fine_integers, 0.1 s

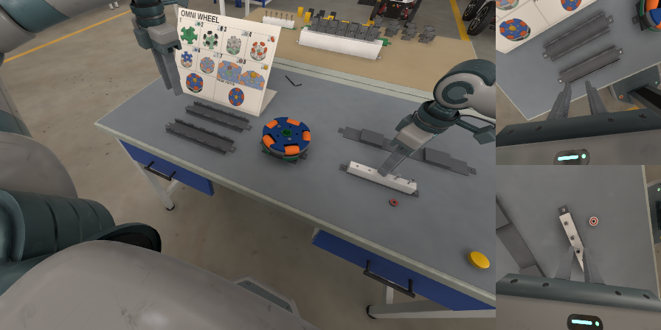R 600 -164 59, 0 0 -100, -86 50 -1, 22. L 510 475 184, 0 0 -100, -30 -95 0, 35. Base. Camera 122 35 524, 54 27 -80, 45 -89 0
59999,-16357,5917,-15668,27205,-78,2175,50996,47504,18354,31004,-4841,25,3457,0,0,0

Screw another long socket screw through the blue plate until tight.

60058,-16415,5736,-15673,27212,54,0,50991,47522,18347,31006,-4839,27,3457,0,2,-3
